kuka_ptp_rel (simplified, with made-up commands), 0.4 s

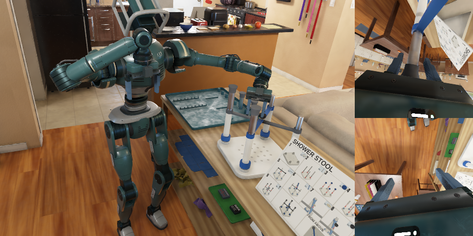R joints 106 44 -70 109 -67 115 -108, 378 -178 478, 0 0 -100, 0 100 0, 110. L joints 69 64 -61 88 107 -62 -39, 565 290 337, 40 -58 -70, 82 57 0, 54. Torso joints 488. Base. Camera 1241 -669 909, -70 53 -48, 59 81 4

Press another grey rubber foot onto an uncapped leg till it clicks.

R: PTP_REL {A1 -0.07, A2 0.01, A3 -0.04, A4 -0.10, A5 -0.09, A6 -0.01, A7 -0.14}
L: PTP_REL {A1 10.53, A2 1.16, A3 1.01, A4 -1.75, A5 2.72, A6 -10.39, A7 3.27}
